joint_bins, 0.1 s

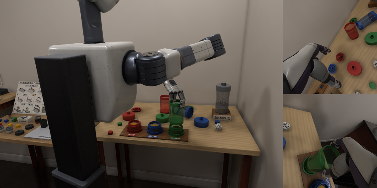R joints 99 27 -114 102 103 -105 -168, 447 -181 1006, 0 0 -100, -51 -86 0, 72, tips 15 5 125, 24 92 126, 6 92 125, -10 42 56, -22 42 51. L joints 75 66 -71 126 61 -70 47, 506 222 1094, 3 -1 -100, -97 26 -3, 96, tips 15 10 124, 24 -103 125, 6 -104 125, -10 -40 66, -21 -39 59. Torso joints 772. Base. Camera -520 -517 1391, 83 47 -30, 48 -87 -5

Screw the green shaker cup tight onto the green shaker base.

127 128 128 128 127 128 128 153 128 128 128 128 128 128 128 128 128 128 128 128 128 128 128 128 128 128 128 128 128 128 255 128 128 128 128 128 128 128 128 128 128 128 128 128 128 128 128 128 128 128
